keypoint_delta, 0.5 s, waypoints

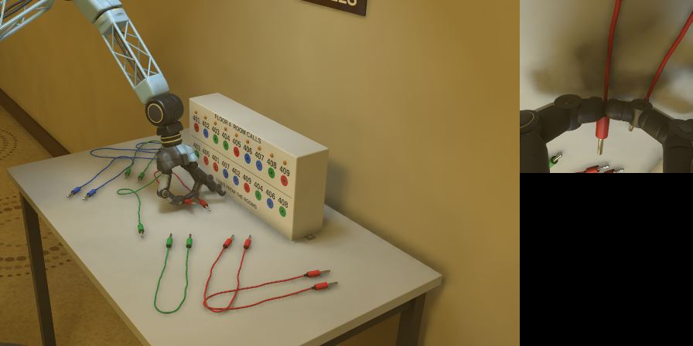R -191 872 1615, 22 96 -19, 80 -6 60, 0, tips 0 -13 156, 30 114 166, 0 8 158, -30 108 170. Base. Camera 888, 1 43 90, 100 -3 0

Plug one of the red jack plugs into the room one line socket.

R500465501499500498499500499t500504499i500485509m500496498r500496502 B500500500
